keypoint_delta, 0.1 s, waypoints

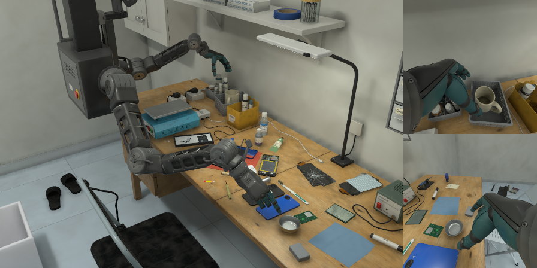R 200 802 1004, 48 85 21, 39 1 -92, 60, tips 15 -4 124, 15 98 125, 6 44 74, -10 41 66. L 94 721 2031, 29 88 -37, -79 1 -61, 89, tips 15 5 125, 21 -99 126, 4 -99 125, -13 -100 122. Camera 929, -1 48 88, 100 3 0

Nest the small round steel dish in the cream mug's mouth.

R518532498501499502504498493t500499500i500500500m500500501r500500500 L403471521526500498499501527t500500500i500500500m500499500r500500500
